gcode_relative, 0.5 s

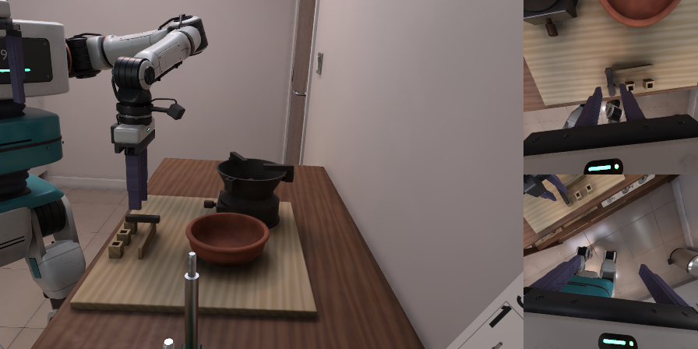R 283 -114 298, 0 0 -100, 0 -100 0, 128. L 443 94 93, 0 0 -100, 58 -81 0, 38. Base. Camera 1084 -425 436, -51 79 -32, 83 56 7

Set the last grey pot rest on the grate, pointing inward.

T2 G91 G1 X0.5 Y-0.2 Z-25.8
